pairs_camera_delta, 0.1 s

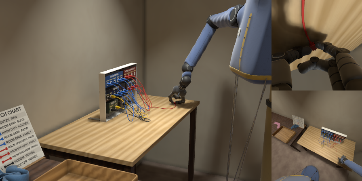R 313 86 2767, -27 62 74, -88 -46 7, 0, tips 0 -25 164, 15 4 173, -15 -25 119. Base. Camera 1573, 0 -97 -23

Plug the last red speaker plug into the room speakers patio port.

position x=+0 y=+1 z=+0 thumb thumb_x=+0 thumb_y=-1 thumb_z=+3 index index_x=+0 index_y=-23 index_z=-15 middle middle_x=+0 middle_y=+0 middle_z=+0 | base forward=+0 left=+0 turn_left=+0.0
